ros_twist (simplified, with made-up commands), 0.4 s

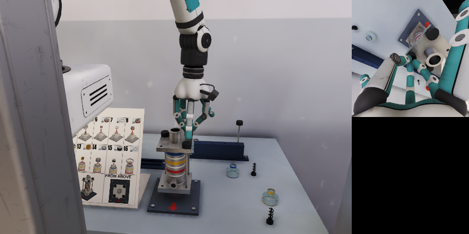R 417 -243 224, -4 5 -100, 29 96 4, 3, tips 0 -8 146, 113 -36 129, 6 9 147, -6 8 146, -113 -37 129. Base. Camera -326 -287 520, 94 11 -34, 11 -99 -1

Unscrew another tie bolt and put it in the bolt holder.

twist: {linear: {x: 0.001, y: 0.002, z: 0.002}, angular: {x: 0.11, y: -0.12, z: 1.96}}
gripper: {position: 0.014}
thumb: {thumb_x: 0.000, thumb_y: -0.005, thumb_z: 0.001}
index: {index_x: 0.000, index_y: 0.000, index_z: 0.000}
middle: {middle_x: 0.000, middle_y: 0.000, middle_z: 0.000}
ring: {ring_x: -0.007, ring_y: -0.007, ring_z: -0.002}
little: {little_x: 0.000, little_y: 0.000, little_z: 0.000}
cmd_vel: {linear: {x: 0.000, y: 0.000}, angular: {z: 0.000}}
